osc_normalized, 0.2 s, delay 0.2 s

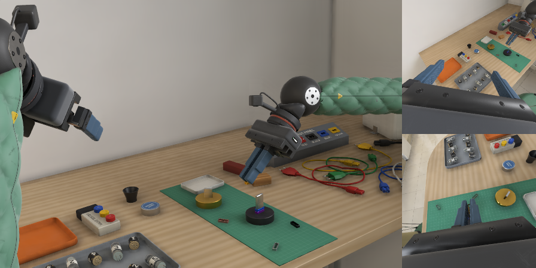R 716 -15 96, 13 72 -68, 98 -18 0, 7. L 712 392 309, 58 -62 -53, -81 -51 -29, 110. Camera 111 687 467, 70 -66 -29, -70 -71 -5

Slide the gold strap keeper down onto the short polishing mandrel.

[0.137, 0.016, -0.015, -0.002, 0.006, -0.209, 0.89, 0.000, 0.000, 0.000, 0.000, 0.000, 0.000, -1.00]
